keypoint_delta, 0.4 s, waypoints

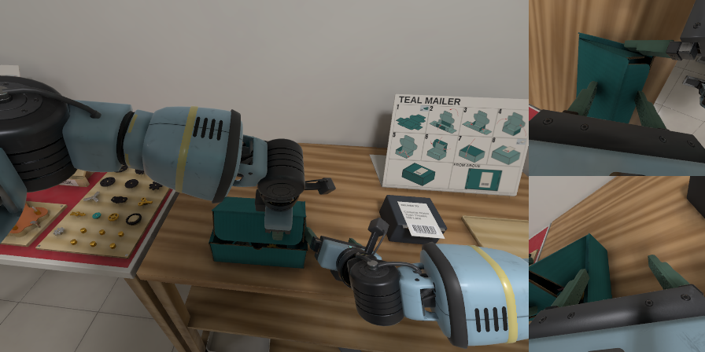R 156 485 348, -7 54 84, 96 27 -9, 100. L 32 425 355, 3 95 32, -8 33 -94, 64. Base. Head 6 40. Camera 1364, 0 64 77, 100 0 0

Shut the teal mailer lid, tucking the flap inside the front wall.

R499504499499505498501501499 L497534471504498546504460543 B500500500
